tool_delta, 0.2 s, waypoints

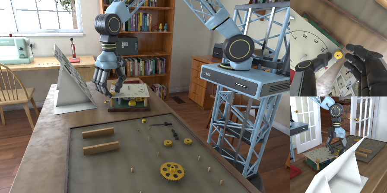R -147 292 788, 0 100 0, -73 0 -69, 37, tips 0 -31 175, 30 29 178, 0 29 178, -30 29 178. Base. Camera 396, 1 38 93, 100 -2 0

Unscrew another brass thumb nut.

R500500500500500552501t500500500i500500500m500501500r500500500 B500500500
